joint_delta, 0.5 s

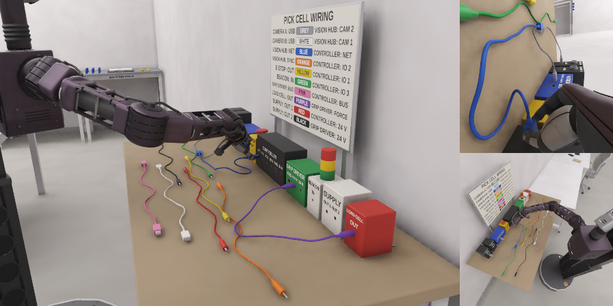R joints 42 67 -50 82 99 -34 -87, 572 -372 45, 61 -24 -76, 38 93 1, 4, tips 13 28 104, 13 51 106, 5 38 53, -9 36 47, -18 35 43. Torso joints 659. Base. Camera -237 -1188 417, 63 71 -30, 74 -67 -2

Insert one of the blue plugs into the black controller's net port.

R517468518431541444401496t502526488i505472486m500500500r500500500l501499501 B500500500
